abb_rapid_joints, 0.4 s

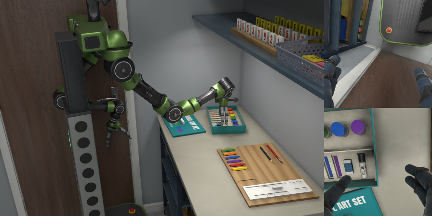R joints -4 36 72 36 -90 120, 691 -112 963, -1 -1 -100, -33 -94 1, 96, tips 0 -57 146, 12 56 147, -12 57 147. L joints 1 -48 125 0 -104 -1, 128 222 768, 21 0 -98, -98 0 -21, 126, tips 0 75 145, 12 -74 147, -12 -74 147. Torso joints 652. Base. Camera -239 -1712 1857, 30 86 -41, 94 -35 -4
T_ROB_R: MoveAbsJ [-4.3,36.2,72.4,35.6,-90.4,119.8], vmax, fine, tool0;
T_ROB_R: g_MoveTo 96.4;
T_ROB_R: Set_thumb [0.0,-57.2,145.6];
T_ROB_R: Set_index [11.5,55.8,146.7];
T_ROB_R: Set_middle [-11.5,56.7,147.0];
T_ROB_L: MoveAbsJ [0.8,-48.4,125.0,-0.4,-104.4,-0.9], vmax, fine, tool0;
T_ROB_L: g_MoveTo 126.1;
T_ROB_L: Set_thumb [0.0,75.2,145.4];
T_ROB_L: Set_index [11.5,-74.1,146.5];
T_ROB_L: Set_middle [-11.5,-74.1,146.5];
Set_torso [652.4];
Set_base [0.0,0.0,0.0];

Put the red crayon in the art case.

T_ROB_R: MoveAbsJ [7.6,31.0,82.3,37.1,-102.4,110.3], vmax, fine, tool0;
T_ROB_R: g_MoveTo 61.0;
T_ROB_R: Set_thumb [0.0,-37.7,135.6];
T_ROB_R: Set_index [11.5,36.3,136.7];
T_ROB_R: Set_middle [-11.5,38.9,139.6];
